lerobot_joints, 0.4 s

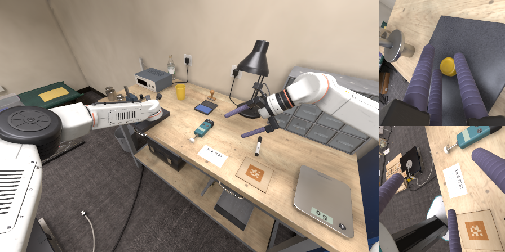R joints 132 83 63 118 106 70 -55, 553 -260 211, 33 65 -68, 90 -43 3, 116. L joints 104 17 55 72 32 59 49, 904 123 56, 82 17 -55, -9 -90 -42, 37. Torso joints 711. Camera 139 -14 576, 74 -10 -66, -14 -99 0
{"right_j1.pos": 131.5, "right_j2.pos": 83.4, "right_j3.pos": 62.7, "right_j4.pos": 117.7, "right_j5.pos": 105.5, "right_j6.pos": 69.8, "right_j7.pos": -55.1, "right_grip.pos": 100, "left_j1.pos": 103.6, "left_j2.pos": 16.8, "left_j3.pos": 55.4, "left_j4.pos": 71.7, "left_j5.pos": 32.2, "left_j6.pos": 59.4, "left_j7.pos": 49.2, "left_grip.pos": 32, "t1.pos": 710.5}

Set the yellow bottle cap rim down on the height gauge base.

{"right_j1.pos": 131.5, "right_j2.pos": 83.3, "right_j3.pos": 62.7, "right_j4.pos": 117.6, "right_j5.pos": 105.6, "right_j6.pos": 69.8, "right_j7.pos": -55.2, "right_grip.pos": 100, "left_j1.pos": 103.4, "left_j2.pos": 16.7, "left_j3.pos": 55.4, "left_j4.pos": 71.3, "left_j5.pos": 32.3, "left_j6.pos": 59.2, "left_j7.pos": 49.1, "left_grip.pos": 45, "t1.pos": 710.5}
